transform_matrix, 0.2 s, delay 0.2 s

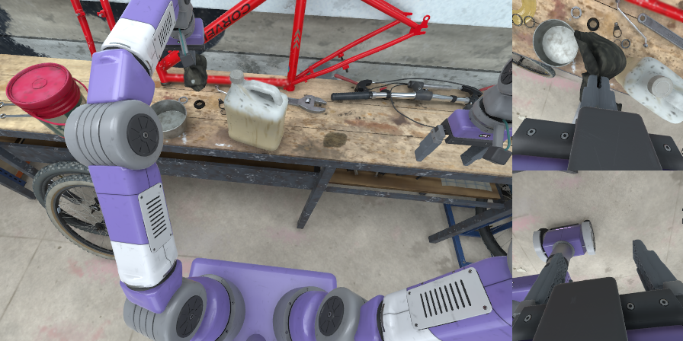R 390 -376 290, 0 0 -100, 0 -100 0, 92. L 600 246 325, 32 11 -94, 19 -98 -5, 4. Camera 35 8 779, 48 5 -87, 11 -99 0
right matrix: 1.000 0.002 -0.001 0.390 0.002 -1.000 0.000 -0.376 -0.001 0.000 -1.000 0.290; gripper: 0.092
left matrix: 0.928 0.186 0.323 0.600 0.159 -0.981 0.109 0.246 0.337 -0.050 -0.940 0.325; gripper: 0.004

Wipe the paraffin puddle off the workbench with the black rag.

right matrix: 1.000 0.002 -0.001 0.390 0.002 -1.000 0.001 -0.376 -0.001 -0.001 -1.000 0.290
left matrix: 0.945 -0.019 0.325 0.590 -0.033 -0.999 0.037 0.164 0.324 -0.046 -0.945 0.366; gripper: 0.000
